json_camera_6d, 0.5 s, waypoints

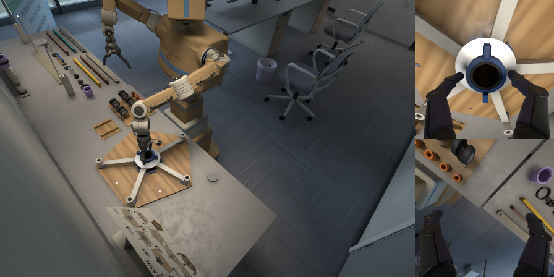R -596 -476 1476, -9 63 77, -99 -14 0, 126, tips 0 -85 140, 0 85 140. L -319 86 1188, -9 63 77, -14 75 -64, 84, tips 0 52 146, 0 -49 147. Base. Camera 1067, 9 -64 -76
{"right": {"position": [-0.596, -0.476, 1.476], "rotation": [-0.111, 0.760, -0.641, -0.989, -0.145, -0.001], "gripper": 0.126, "thumb": [0.000, -0.085, 0.140], "index": [0.000, 0.085, 0.140]}, "left": {"position": [-0.319, 0.086, 1.188], "rotation": [0.986, 0.168, -0.019, -0.141, 0.754, -0.641], "gripper": 0.084, "thumb": [0.000, 0.052, 0.146], "index": [0.000, -0.049, 0.147]}, "base": [0.000, 0.000, 0.000]}

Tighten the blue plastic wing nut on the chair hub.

{"right": {"position": [-0.596, -0.476, 1.476], "rotation": [-0.111, 0.760, -0.641, -0.989, -0.145, -0.001], "gripper": 0.126, "thumb": [0.000, -0.086, 0.140], "index": [0.000, 0.085, 0.140]}, "left": {"position": [-0.320, 0.078, 1.191], "rotation": [0.986, 0.167, -0.018, -0.140, 0.754, -0.641], "gripper": 0.126, "thumb": [0.000, 0.075, 0.146], "index": [0.000, -0.074, 0.147]}, "base": [0.000, 0.000, 0.000]}
